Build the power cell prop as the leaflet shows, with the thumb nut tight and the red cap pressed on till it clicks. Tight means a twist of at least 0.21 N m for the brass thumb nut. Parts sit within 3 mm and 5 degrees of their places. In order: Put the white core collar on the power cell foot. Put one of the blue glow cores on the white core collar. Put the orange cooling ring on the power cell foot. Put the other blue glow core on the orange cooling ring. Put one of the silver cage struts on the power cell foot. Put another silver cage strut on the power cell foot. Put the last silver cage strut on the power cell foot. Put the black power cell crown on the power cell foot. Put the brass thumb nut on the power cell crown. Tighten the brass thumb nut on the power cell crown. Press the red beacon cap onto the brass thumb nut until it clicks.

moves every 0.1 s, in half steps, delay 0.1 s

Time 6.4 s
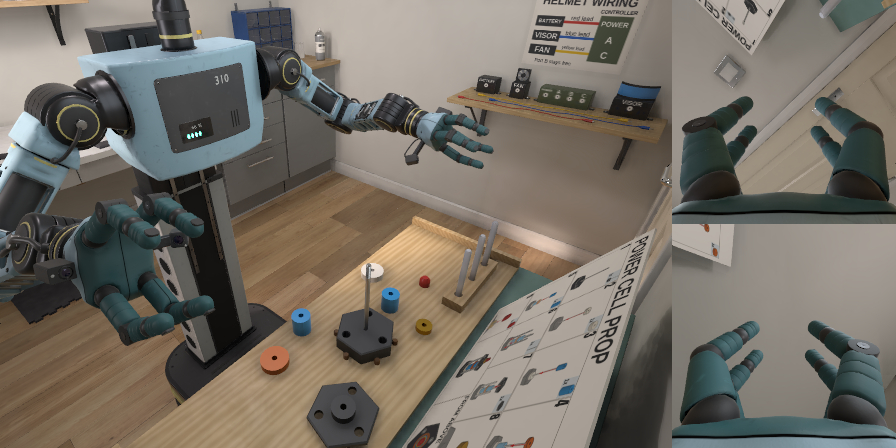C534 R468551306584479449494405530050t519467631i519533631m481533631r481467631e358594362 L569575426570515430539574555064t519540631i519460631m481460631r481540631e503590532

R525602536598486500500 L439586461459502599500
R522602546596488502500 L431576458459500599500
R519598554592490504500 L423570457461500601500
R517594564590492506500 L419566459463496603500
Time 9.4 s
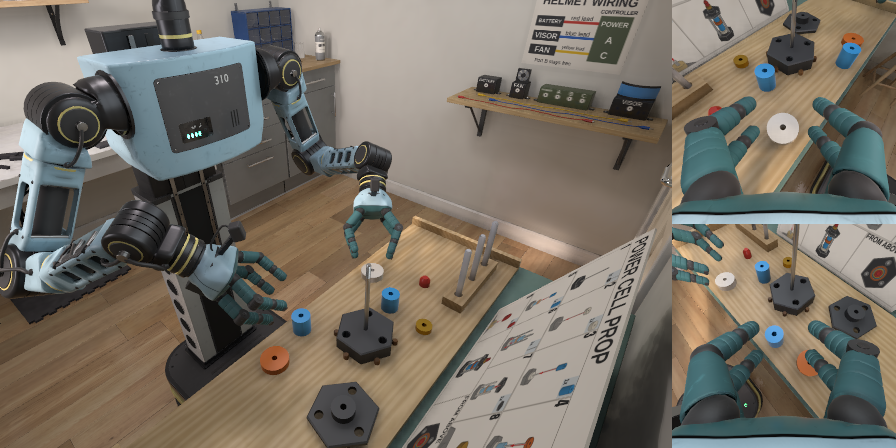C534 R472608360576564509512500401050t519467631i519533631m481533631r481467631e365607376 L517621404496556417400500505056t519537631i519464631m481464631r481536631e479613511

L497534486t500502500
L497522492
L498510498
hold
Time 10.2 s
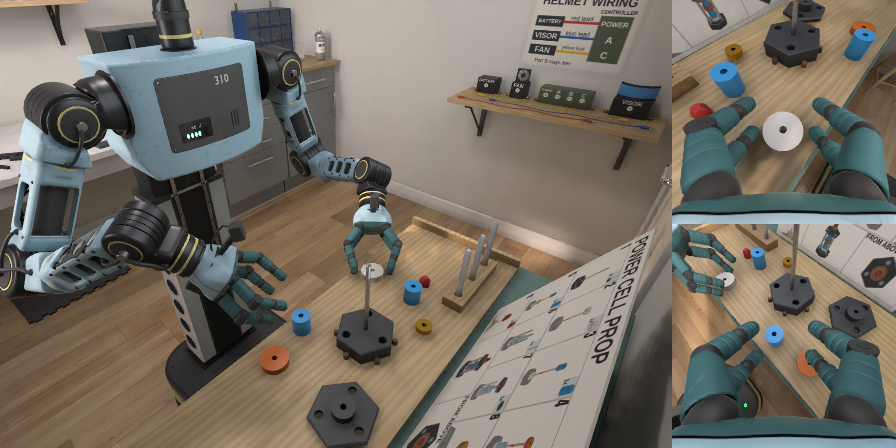C534 R472608360576564509512500401050t519467631i519533631m481533631r481467631e365607376 L517628401496556417400500505058t519537631i519463631m481463631r481537631e478614509

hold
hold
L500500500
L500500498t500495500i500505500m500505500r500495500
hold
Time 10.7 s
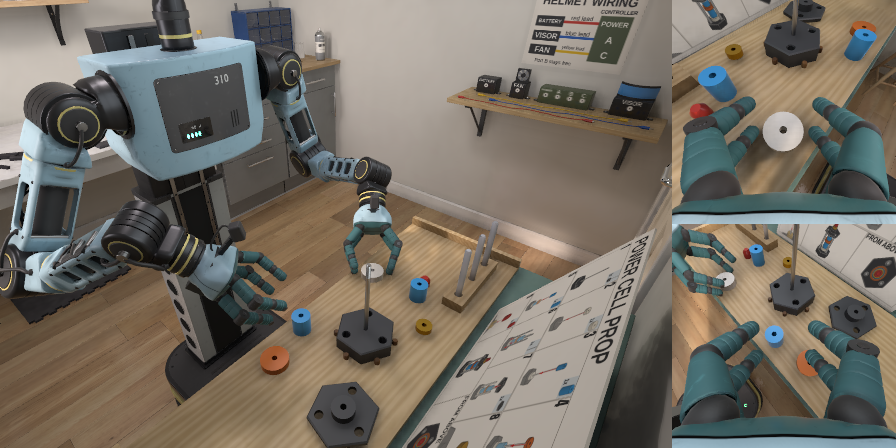C534 R472608360576564509512500401050t519467631i519533631m481533631r481467631e365607376 L517628401496556417400500505058t519537631i519463631m481463631r481537631e478614509

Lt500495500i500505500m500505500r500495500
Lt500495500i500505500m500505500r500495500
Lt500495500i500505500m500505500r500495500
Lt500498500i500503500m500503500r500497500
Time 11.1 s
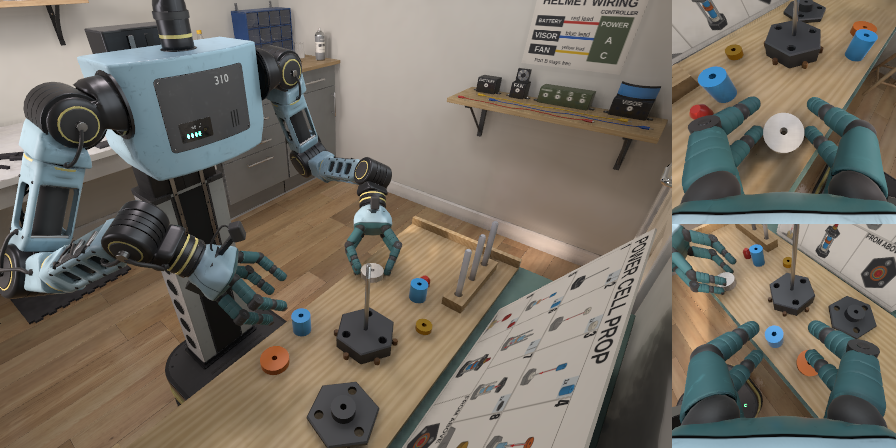C534 R472608360576564509512500401050t519467631i519533631m481533631r481467631e365607376 L517628401496556417400500505046t519530631i519468631m481468631r481531631e478614509

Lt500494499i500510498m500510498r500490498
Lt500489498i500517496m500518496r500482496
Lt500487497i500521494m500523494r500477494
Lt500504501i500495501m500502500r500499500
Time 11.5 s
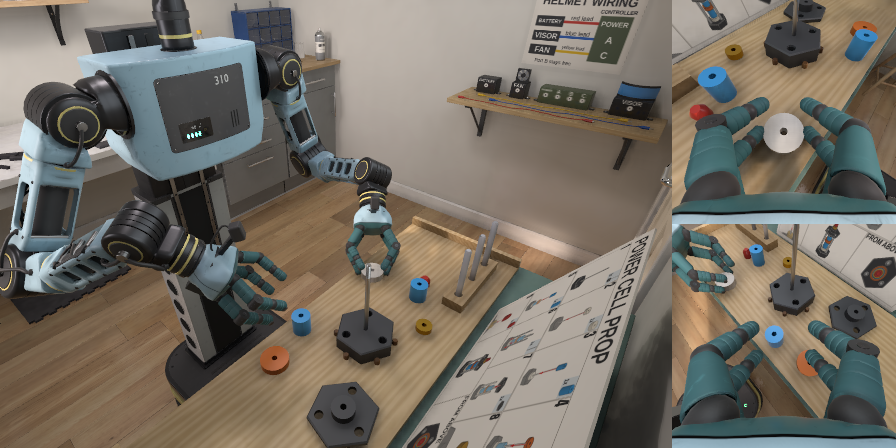C534 R472608360576564509512500401050t519467631i519533631m481533631r481467631e365607376 L517628401496556417400500505025t519522630i519481629m481471631r481529631e478614509

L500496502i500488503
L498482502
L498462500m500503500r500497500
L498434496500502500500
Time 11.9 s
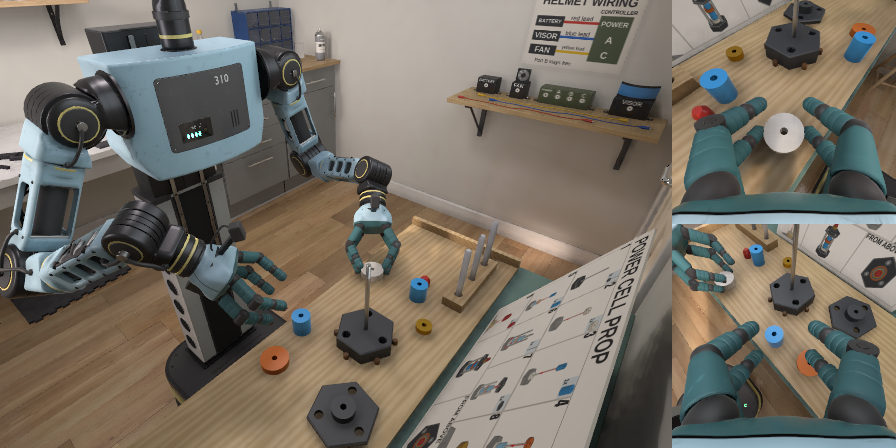C534 R472608360576564509512500401050t519467631i519533631m481533631r481467631e365607376 L517627401496556417400500505037t519527631i519474631m481470631r481530631e478614509

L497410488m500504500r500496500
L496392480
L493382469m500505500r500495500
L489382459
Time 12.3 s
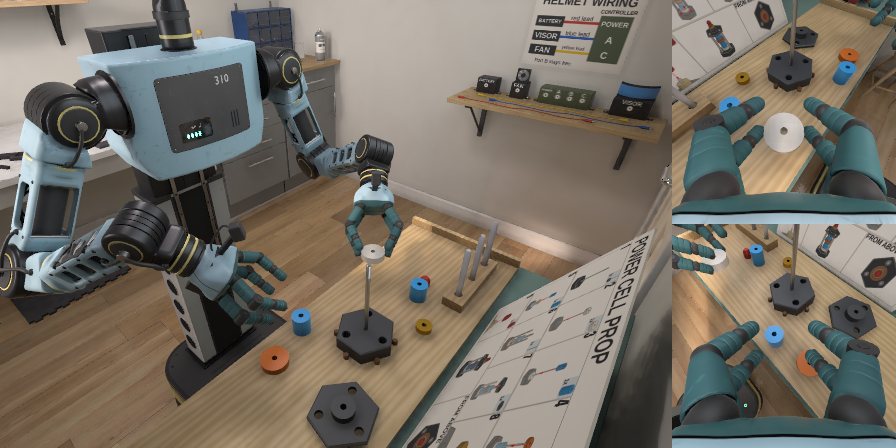C534 R472608360576564509512500401050t519467631i519533631m481533631r481467631e365607376 L517611398495556417400500506039t519528631i519472631m481470632r481530631e483613505

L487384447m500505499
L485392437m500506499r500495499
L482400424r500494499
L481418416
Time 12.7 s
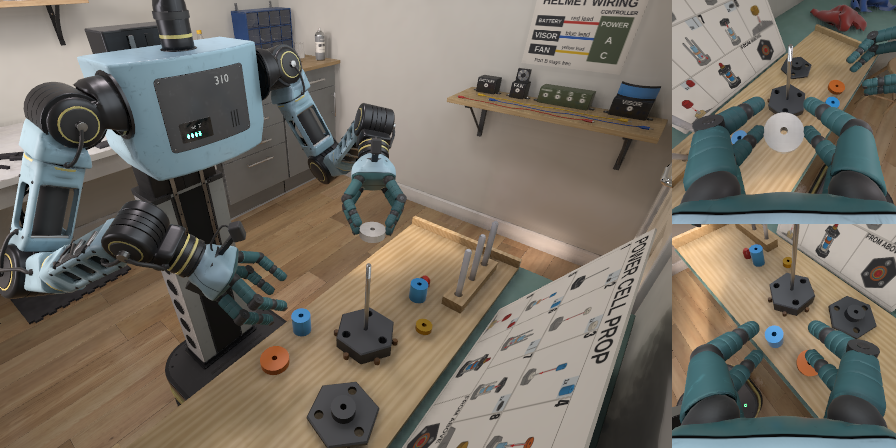C534 R472608360576564509512500401050t519467631i519533631m481533631r481467631e365607376 L514592389495556418400500506039t519528631i519472631m481470632r481530632e493610491

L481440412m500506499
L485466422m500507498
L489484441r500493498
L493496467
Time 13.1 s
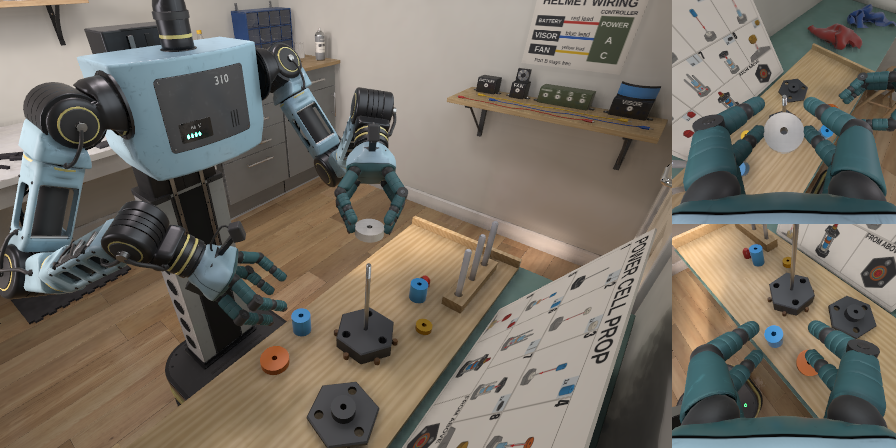C534 R472608360576564509512500401050t519467631i519533631m481533631r481467631e365607377 L512582374495557418400500506039t519528631i519472631m481471631r481530632e498603474

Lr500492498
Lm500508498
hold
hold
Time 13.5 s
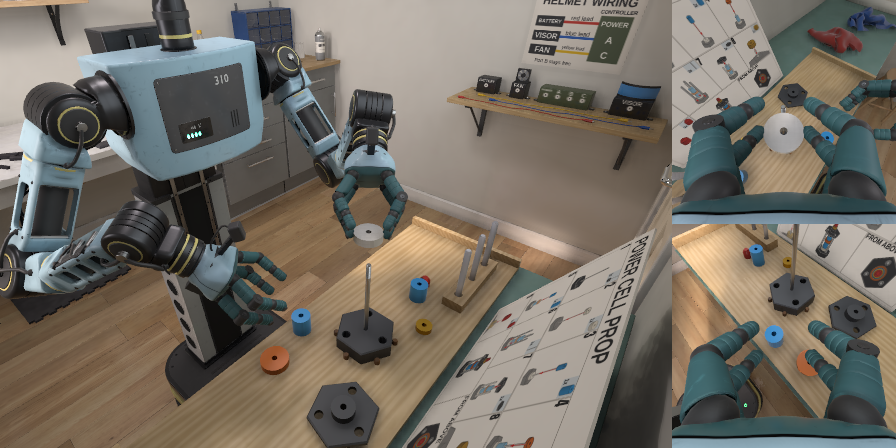C534 R472608360576564509512500401050t519467631i519533631m481533631r481467631e365607377 L511582371495556417400500506039t519528631i519472631m481471631r481529631e498602471

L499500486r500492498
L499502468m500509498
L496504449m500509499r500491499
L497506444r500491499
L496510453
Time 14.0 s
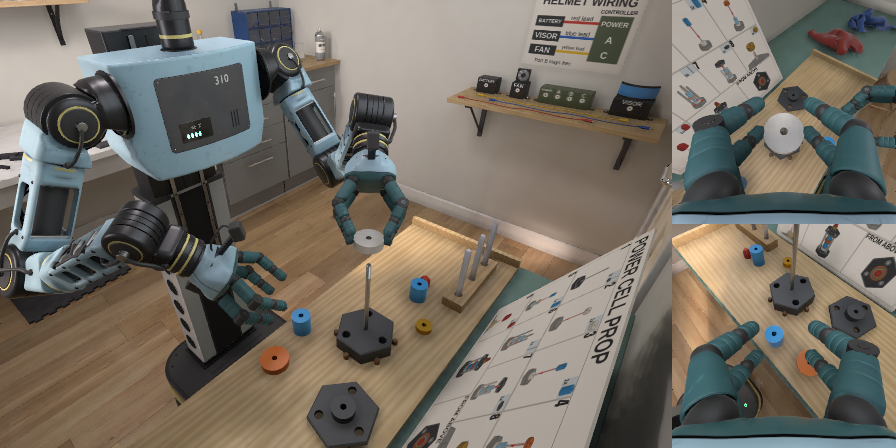C534 R472608360576564509512500401050t519467631i519533631m481533631r481467631e365607377 L511582366495556417400500506039t519528631i519472631m481471631r481529631e498601468

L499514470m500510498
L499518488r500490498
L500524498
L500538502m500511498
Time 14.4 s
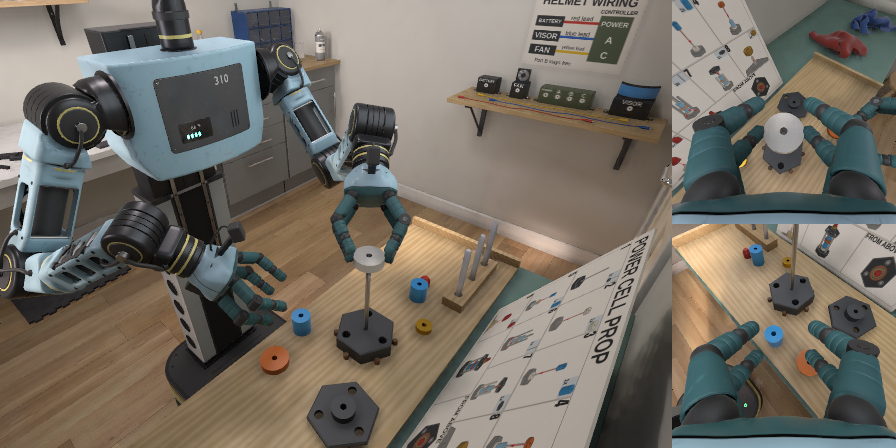C534 R472608360576564509512500401050t519467631i519533631m481533631r481467631e365607377 L511585359495556417400500506039t519528631i519472631m481471631r481529631e497599464

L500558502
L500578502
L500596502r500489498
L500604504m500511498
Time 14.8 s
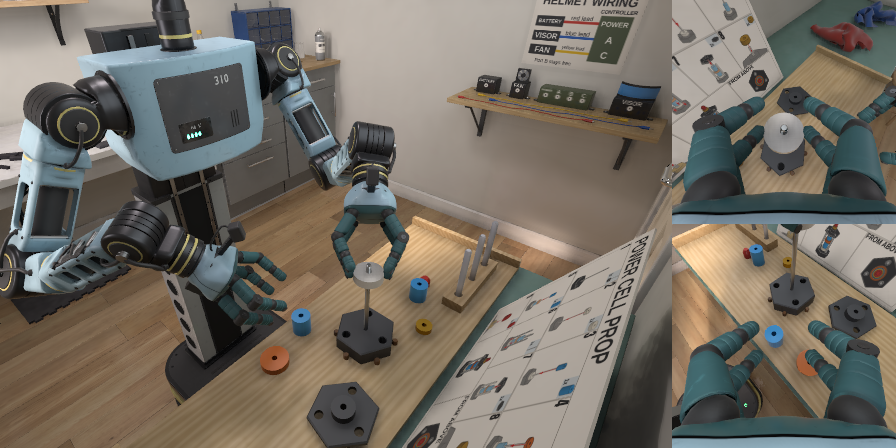C534 R472608360576564509512500401050t519467631i519533631m481533631r481467631e365607377 L511594359495556417400500506039t519528631i519472631m481471631r481529631e494602467

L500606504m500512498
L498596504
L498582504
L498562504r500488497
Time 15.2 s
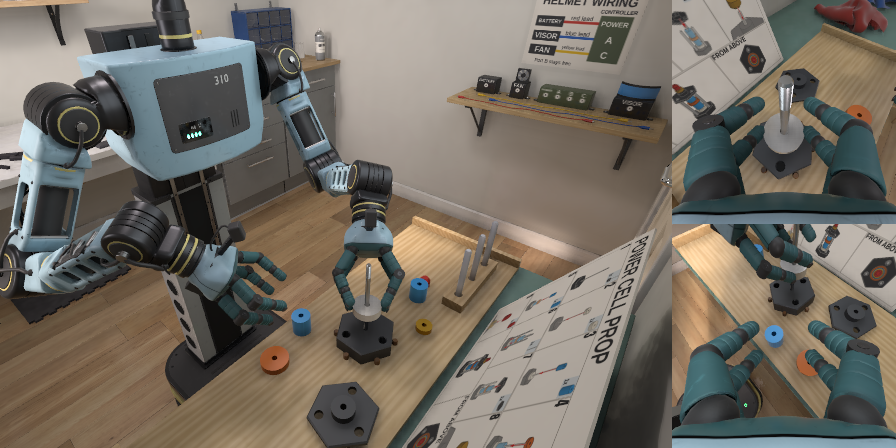C534 R472608360576564509512500401050t519467631i519533631m481533631r481467631e365607377 L511612359495556417400500506039t519528631i519472631m481471631r481529631e490607472

L500544504t500506500i500494500m500506498r500494498
L500524502t500510500i500490500m500501499r500499499
Lm500500499r500501499
Lm500498499r500502499
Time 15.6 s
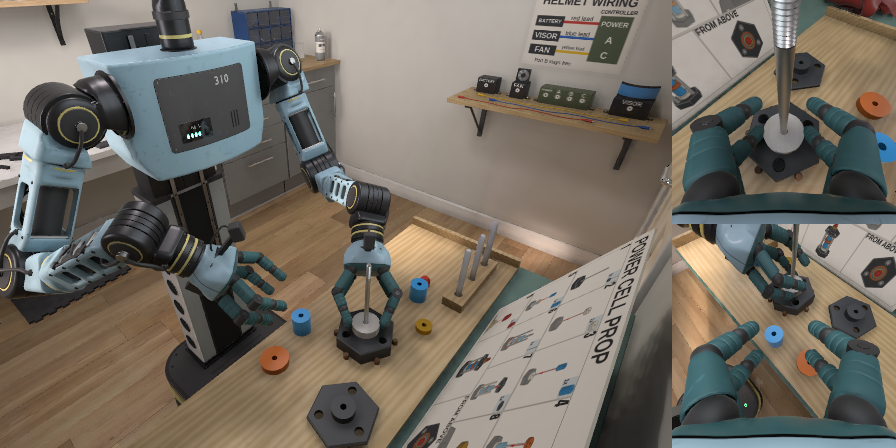C534 R472608360576564509512500401050t519467631i519533631m481533631r481467631e365607377 L511621359495556417400500506049t519533631i519468631m481470631r481530631e488609474

Lm500497500r500503500
Lm500496500r500503500
Lm500495500r500505500
Lm500495500r500505500
hold
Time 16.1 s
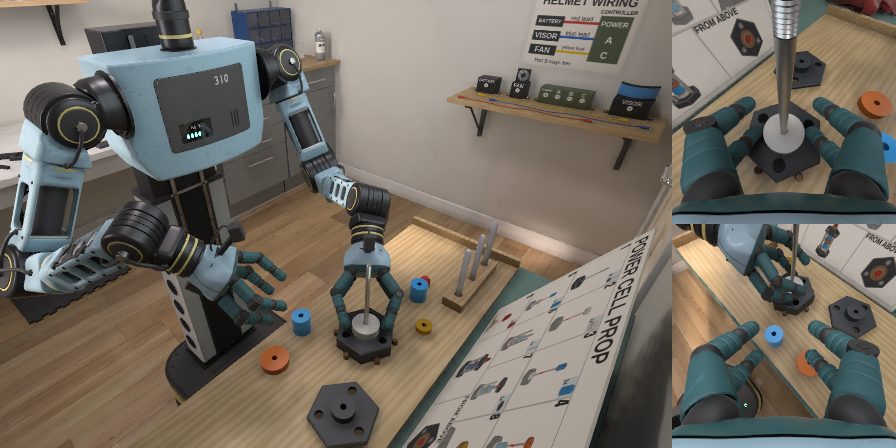C534 R472608360576564509512500401050t519467631i519533631m481533631r481467631e365607377 L511622359495556417400500506059t519538631i519463631m481465631r481534630e488609474

hold
hold
R505502508 L501488516
R513508517 L503476532
R524518528 L511460557506502501500
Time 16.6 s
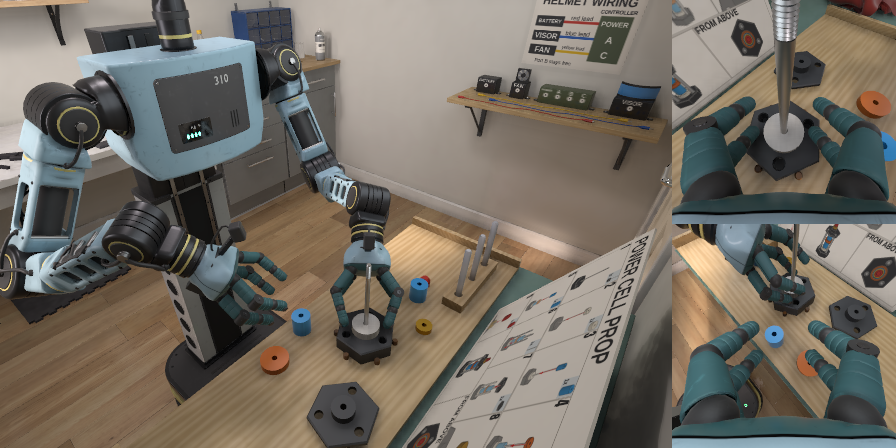C534 R473609361576564509512500401050t519467631i519533631m481533631r481467631e365607377 L511621360495556417400500506059t519538631i519463631m481463631r481537630e488609475

R529526533 L520448576512504499500t500495500i500504500m500504500r500496500
R528530526 L528442591516506499500t500496500i500507500m500507500r500493500
R521528518 L536440599518506498500t500496500i500504500m500504500r500496500
R511518509 L541442602520506498500t500495499i500508499m500508499r500492499
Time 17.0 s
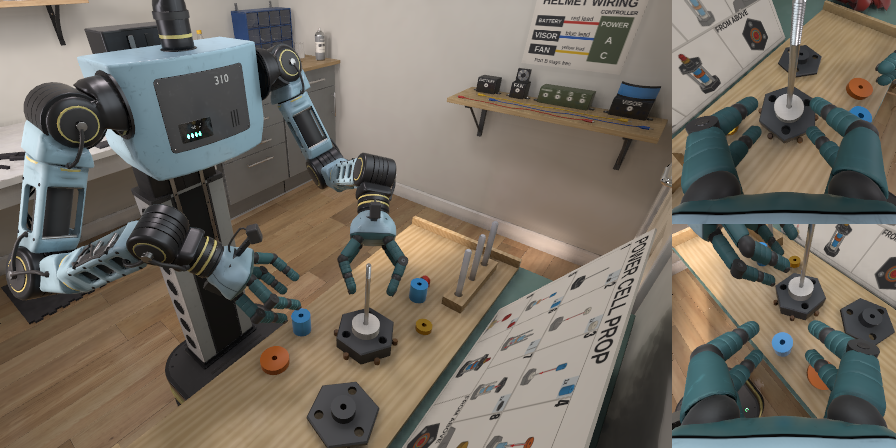C534 R477613365576564509512500401050t519467631i519533631m481533631r481467631e368609378 L514612373494561421400500508051t519534631i519466631m481467631r481533630e492609481

R504508504 L544450600522506498500t500499500i500499500m500499500r500500501
L541470588518506500500i500499500
L534492571514506499500m500497501r500503501
L522516544510504501500
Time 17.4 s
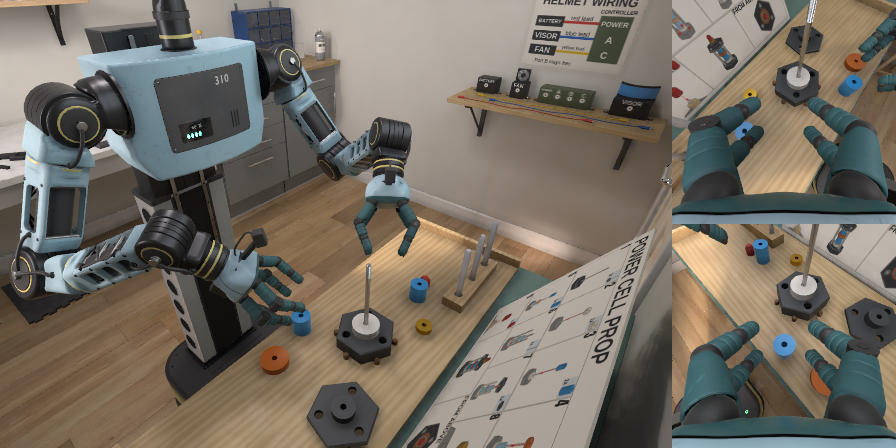C534 R478615366576564509512500401050t519467631i519533631m481533631r481467631e369609379 L522605389492570429401500511048t519532631i519468631m481468631r481532631e499606488

L512530521
L503526506
hold
hold
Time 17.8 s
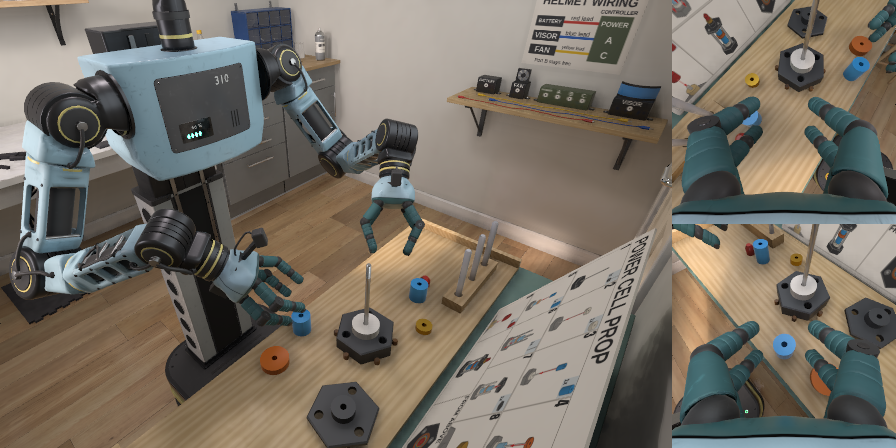C534 R478615366576564509512500401050t519467631i519533631m481533631r481467631e369609379 L524609393491572431401500512049t519533631i519467631m481467631r481533631e500606492

hold
hold
R506512503t500503500i500496499m500496499r500504499
R514526503t500509498i500485497m500485497r500515497
R520538504t500504500i500494499m500494499r500506499
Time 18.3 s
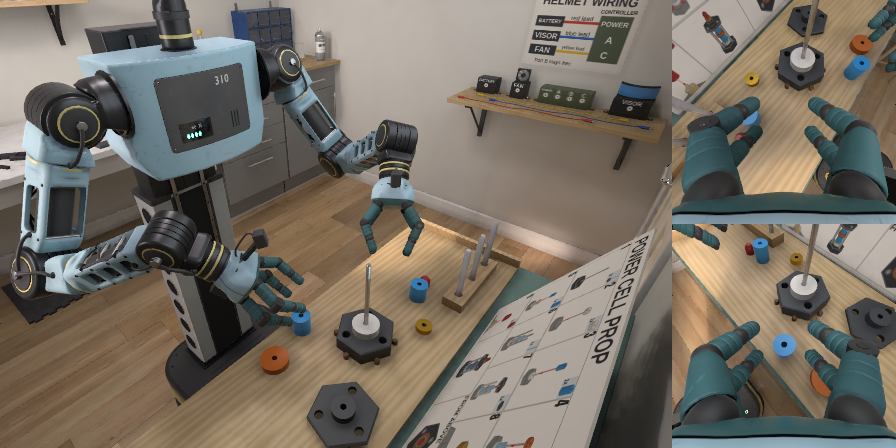C534 R479616366576564509512500401046t519468631i519531631m481531631r481469631e369610379 L524609393491572431401500512049t519533631i519467631m481467631r481533631e500606492

R522542504t500499501i500502501m500502501r500498501
R520540504
R516534503i500505501m500505501r500495501
R510522503
